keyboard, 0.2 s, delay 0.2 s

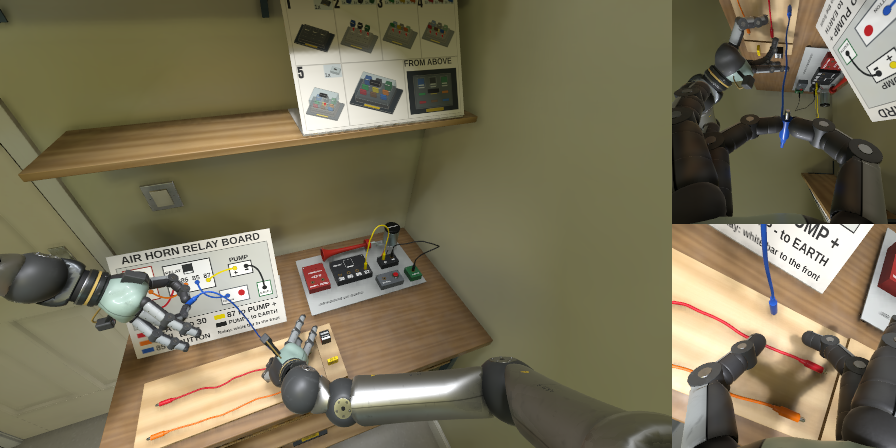R -144 721 332, -36 71 61, 66 -26 70, 36, tips 0 -28 145, 23 101 131, 0 26 146, -23 102 129. L -300 491 325, 70 67 24, -32 0 95, 4, tips 0 13 129, 23 -77 145, 0 -8 131, -23 -77 146. Base. Camera 791, 0 64 77, 100 0 0

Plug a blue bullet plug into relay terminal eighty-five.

R> a5 f5 w4 k1 j2 x2 thumb 0 2 0 index 0 -1 1 middle 0 -2 0 L> x4
